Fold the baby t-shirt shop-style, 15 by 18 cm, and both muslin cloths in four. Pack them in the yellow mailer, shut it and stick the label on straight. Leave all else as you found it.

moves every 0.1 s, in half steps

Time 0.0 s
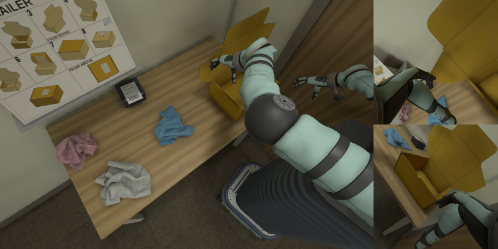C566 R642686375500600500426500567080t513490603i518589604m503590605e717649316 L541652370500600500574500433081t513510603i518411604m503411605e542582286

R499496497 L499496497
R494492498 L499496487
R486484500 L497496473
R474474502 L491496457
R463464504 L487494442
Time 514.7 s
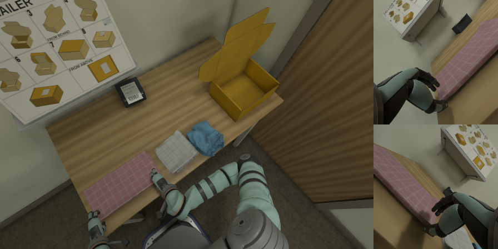C566 R475721283479594527444466575032t513517605i518562605m503561606e564679286 L422721243479594527556534424032t512483604i518438605m503439605e382659182

L501496498500498500500
hold
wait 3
L503498499
hold
hold
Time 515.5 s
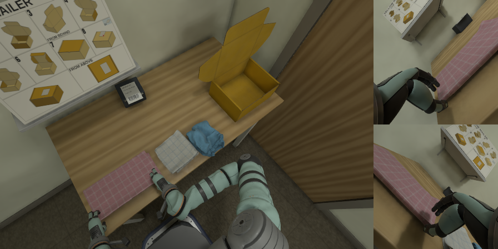C566 R475721283479594527444466575032t513517605i518562605m503561606e564679286 L422721243479594527556534425032t512483604i518438605m503439605e383660182

hold
R500478500499498497500t500496500i500504500m500505500 L501480498498504499500t500505500i500495500m500494500
R500460500498496496500t500490500i500510500m500511500e497484518 L500460500498506496500t500511500i500489500m500488500e483464503
R497450501497492498500t500486500i500514500m500515500e497474525 L497450501497508498500t500514500i500486500m500486500e479448505
R496446502495488497500e499466529 L496446502495514497500
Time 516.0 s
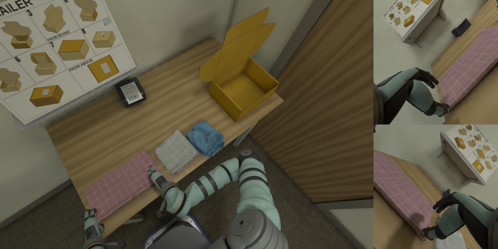C566 R475714283480595525441468574048t513509605i518570606m503570606e564676289 L422714244482595526553532422050t512492604i518429605m503429605e380653183

R496452499496480495500 L495454507494520498500
R494462501496474495500 L496464509494524498500
R493470500495472494500 L497470515494528498500
R491474499496474495500 L497474518492528497500
R490476498496474495500 L498476520492528497500
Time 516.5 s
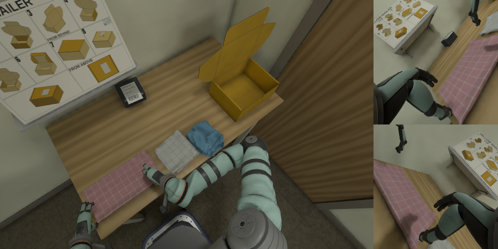C566 R473705283481597517424474560061t513503605i518576606m503577606e564663298 L421705247490597524535526410061t512498604i518424605m503424605e375635183

R488478496495472494500 L498478523494528498500
R486482495495472494500 L497482525494528498500
R485486494496472495500e492456521 L498484528494528498500e502450511
R486490493496472495500e491458520 L501488527494526498500
R489492492496472495500 L502492526492526497500
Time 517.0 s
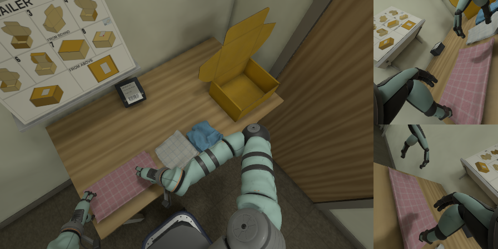C566 R468701281483598508408482535061t513502605i518576606m503577606e562651304 L421701255498598519507519402061t512498604i518424605m503424605e375622184

R487494494496472495500 L502494526494528498500
R484496491498472496500 L503494527496528499500
R484496489499472494500 L503496527494528501500
R483498486499472494500 L507496529496528502500
R482498487501472496500 L508498530496528502500
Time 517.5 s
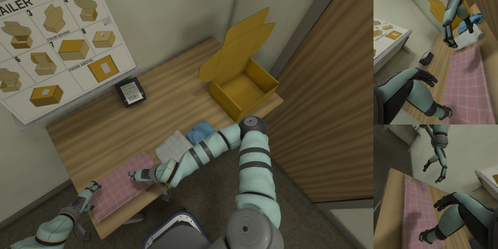C566 R464701279486599503402486512061t513502605i518576606m503577606e558644307 L421701262502599514483514402061t512498604i518424605m503424605e377615190

R480498486501472496500 L510498531496528502500
R479496485499472494500 L510496534494528501500
R477496484499474494500 L510496534494528501500
R477496484499474494500 L512496535496526502500
R475496483501472496500 L515496535496526502500
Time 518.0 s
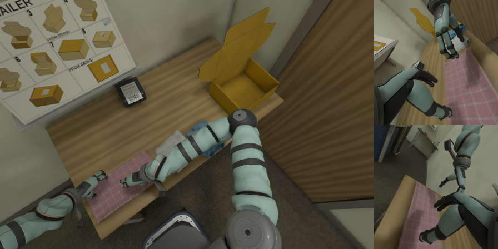C566 R458701275492600500402492484061t513502605i518576606m503577606e548638310 L424701273503600508455509411061t512498604i518424605m503424605e384608203

R475498480501472496500 L514496536496528502500
R475498480499472494500 L514496536496528502500
R480496484499478494500e453468504 L514496529497522501500
R486496488499486497500e466476500 L511496520497514501500
R493498493500492500500 L506498509
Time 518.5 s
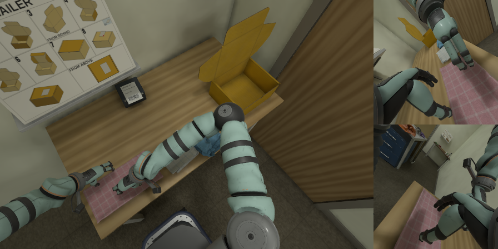C566 R452701271495600498407495465061t513502605i518576606m503577606e537630311 L427701281504600504439506421061t512498604i518424605m503424605e394604215

L502496501502502501500
hold
L501498498500500500500
L501498498
R499498497 L501498498
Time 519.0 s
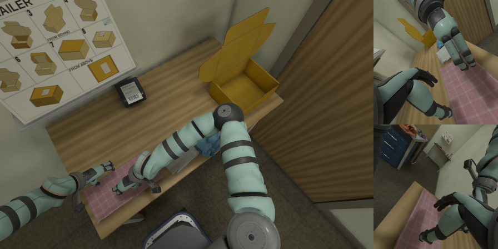C566 R452701271495600498407495464061t513502605i518576606m503577606e536630311 L427701282504600504438505422061t512498604i518424605m503424605e395604216

R496506492501496498500 L507506505500506500500
R489518488501490498500 L511518512499512502500
R482532487501484498500 L512532518498516503500
R480542484501480496500 L515544520498520503500
R483548486502480497500 L516548516498522503500
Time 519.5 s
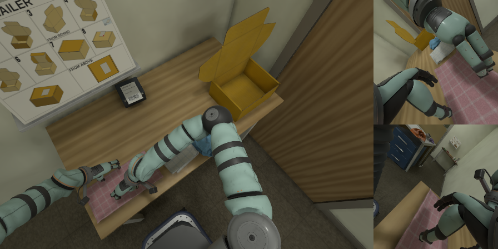C566 R448709268498600499413498451061t513502605i518576606m503577606e528632310 L430710286502600502427503432061t512498604i518424605m503424605e400611222

R490550490502482497500 L510550510498518503500
R496552492501486498500 L508552503499512502500
R497550493500490500500 L504550501502508501500
R499540494500494500500 L503540499502504501500
R499528497500496500500 L501528498500502500500
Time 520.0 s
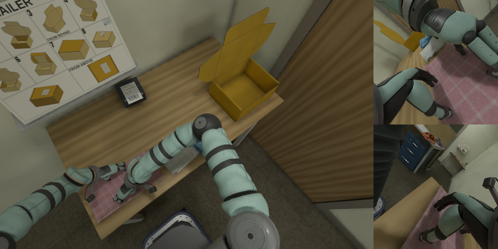C566 R447722266499600499418499443061t513502605i518576606m503577606e522640307 L431722288501600500421501439061t512498604i518424605m503424605e404625226

R501514498 L501514498
hold
hold
L502496497
hold
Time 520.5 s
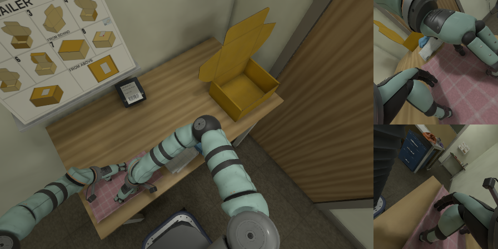C566 R447724267499600499419499442061t513502605i518576606m503577606e521642306 L431724288501600500421501439061t512498604i518424605m503424605e404627227

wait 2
R499498497
R501500496 L501500498
R501502496
R501502498
R501502498 L499498497
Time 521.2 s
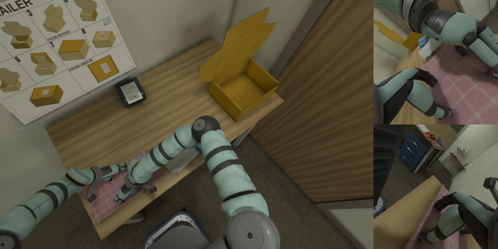C566 R447725267499600499419499442061t513502605i518576606m503577606e521642306 L431725288501600500421501439061t512498604i518424605m503424605e404627227

R502504497 L499500497
Rm500499500
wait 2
L501498498
hold
Ri501501500 Lm501499500
Rm501499500
hold
L501500498
hold
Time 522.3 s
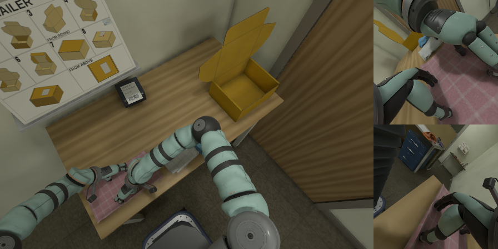C566 R447725266499600499418499442062t513502605i518576606m504576605e521643306 L431725288501600500421501439062t512498604i518424605m504424605e404628227

R502502497
Ri500501499
hold
Lm500499500
Ri499501500 Lt501499500
Ri499500500
hold
Ri500499501m499500500 L501500498m499499500
Rt500505500i500493501m500495500 Lt500494500i500506500m500505500
hold
Ri500495500m500495500 Lt500494500i500506500m500505500
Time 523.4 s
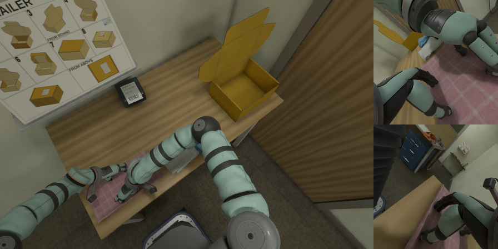C566 R447725266499600499419499442058t512503604i517573606m504574605e521643306 L431725288501600500421501439056t513496604i518428605m504426605e404628227

R501502498t501505500i500497500m500495500 Lt500494500i500506500m500505500
Ri500496500m500495500 Lt500494500i500506500m500505500
Rt500505500m500495500 Lm500505500
Rt500505500i500496500m500495500 Lt500495500i500505500m500505500
Rt500506500i501496500m500495500 Lt500495500i500505500m500505500
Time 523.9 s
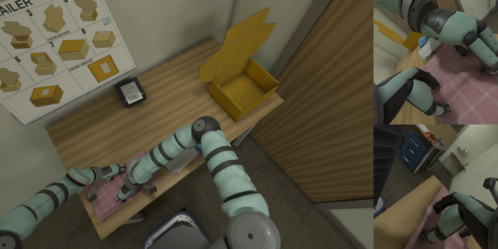C566 R447725266499600499419499442049t512506604i517568606m504567605e521643306 L431725288501600500421501439043t513490604i518435605m504433605e405628227

Ri501495500m500495500 Li500505500m500505500
Rt500506500i500495500m500495500 Lt500495500i500505500m500504500
Ri500495500m500495500 Li500504500m500504500
Rt500506500i500494500m500495500 Lt500495500i500504500m500504500
Ri500494500m500495500 Li500504500m500504500
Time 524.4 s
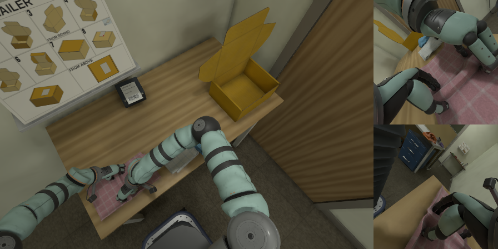C566 R447725266499600499419499442038t512510604i518562606m504561605e521643306 L431725288501600500421501439033t513486604i518442605m504439605e404628227

Rt501506500i500494500m500495500 Lt500496500i500504500m500504500
Ri500493500m500495500 Lt500495500i500505500m500504500
Rt501505500i500493500m500495500 Li500505500m500504500
Rt500505500i500493499m500495500 Lt500495500i500505500m500504500
R503502499t500505500i500493499m500495500 Lt500495500i500505500m500504500
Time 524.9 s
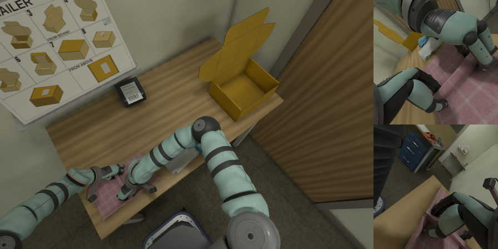C566 R447725266499600499419499442026t513514604i517553606m504554605e521643306 L431725288501600500421501439023t513482604i518448605m504444605e405628227

Rt500505500i500493499m500495500 Li500505500m500504500
Rt500506500i500495500m500495500 Lt499495500i500506500m500504501
Rt500506500i500496500m500495500 Lt499494500i500506500m500504501
Rt500506500i500495500m500495500 Li500507500m500505500
Rt500507500i500495500m500495500 Lt500493500i499507499m500506500
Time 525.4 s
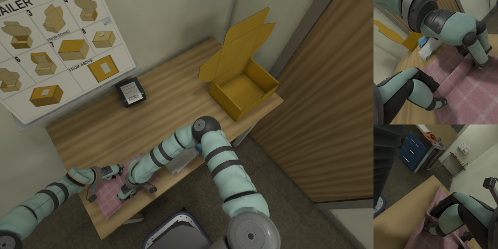C566 R447725267499600499419499442017t512518605i518547605m504548606e521642306 L431725288501600500421501439015t513479605i518453606m504449606e405628227

Rt500507500i500495500m500494500 Lt500493499i499508498m500506499
Rt500508499i500494499m500494499 L499500497t500496499m500505500
Rt500508500i500494499m500494500 Lt500498499m500505499
R502502497t501508500m500494500 Li500504499m500505500
Rt501505499i500499499m500499499 Lm500505500
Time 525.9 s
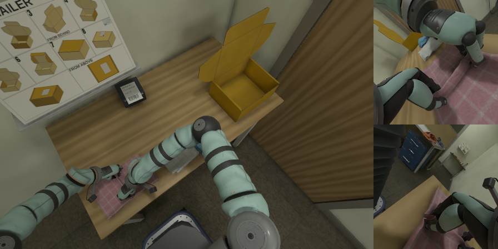C566 R447725267499600499419499442003t512524606i518539605m503541606e521642306 L431725288501600500421501439007t513478605i518459605m504458605e404628227

Rt501511497i499495498m500496498 Lm500505500
Rt502517495i499492496m500494497 Lt500494499m500500499
Rt502518495i499491496 Lt500488498i499505498m500502499
Lt501483496i499508497m500503498
Lt501482495i499509496m500504498
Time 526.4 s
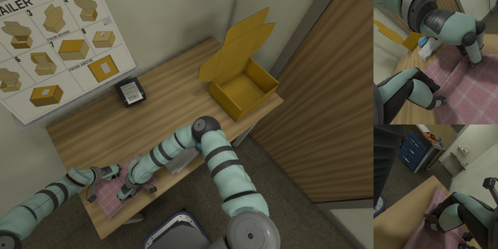C566 R447725267499600499419499442001t513526605i518539605m502539605e521642306 L431725287501600500421501439003t513476605i518461604m504460605e404628227

Rt502518494i498490495m502494497 L500502500t501483495i498509496m500504498
Lt501483495
L501500498
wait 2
R502504497 L499502497
hold
R502502497
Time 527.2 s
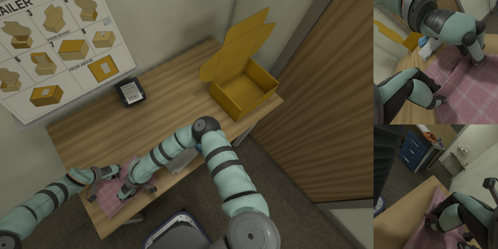C566 R447725267499600499419499442001t513526605i518540605m505539606e521642306 L431725288501600500421501439001t514475605i521463604m503461604e404628227

hold
hold
hold
hold
L501500498
hold
R502504497
L499502497
R502502497
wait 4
L501500498
hold
hold
hold
R502492497 L499490497
R502480497 L499478497
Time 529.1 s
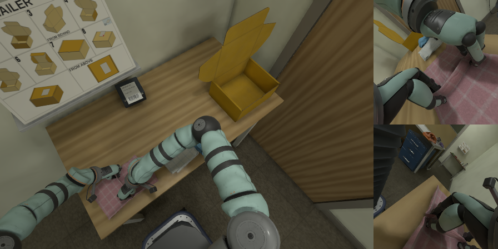C566 R447725267499600499419499442001t513526605i518540605m505540606e521642306 L431725287501600500421501439001t514475605i521463604m503461605e404627227

R501464496502500501500 L499462497502500501500m501504498
R502452494 L499452497
R503448495 L501448498
R502448497 L499446497
R502450497 L499448497
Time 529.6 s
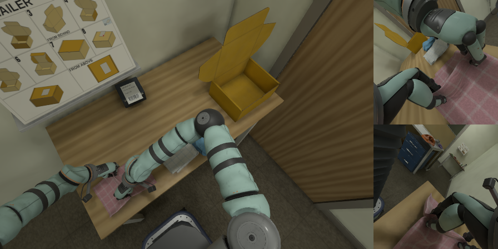C566 R447714266499600500419499442001t513526605i518540605m505539606e523634308 L431714287501600501421501439001t514475605i521463604m504460605e403616225

R501450496 L501450498
R499448497 L501450498500498500500
R502448497501498498500 L499448497
R502448497 L501448496499498502500
R501450496 L502448497499496502500
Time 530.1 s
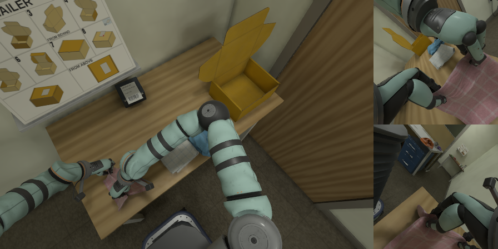C566 R447699266499600500419500441001t513526605i518540605m505539606e525624309 L431699287500600501422501438001t514475605i521463604m504460605e404603223

R501450496 L501448498
R501448498 L501448498500498500500
R499448497 L501448498
R499452497501500498500 L501450498498498499500
R501460498 L501460496
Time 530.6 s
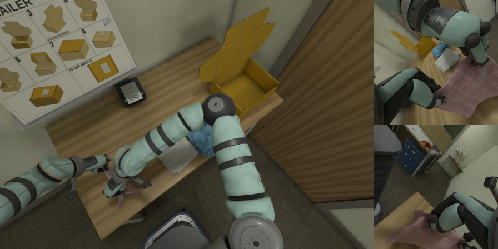C566 R447686266500600500419500441001t513526605i518540605m505539606e526615309 L431686287500600500424500436001t514475605i521463604m504460605e406592220

R502470497 L499470497500498500500
R499482497 L501482498
hold
hold
hold
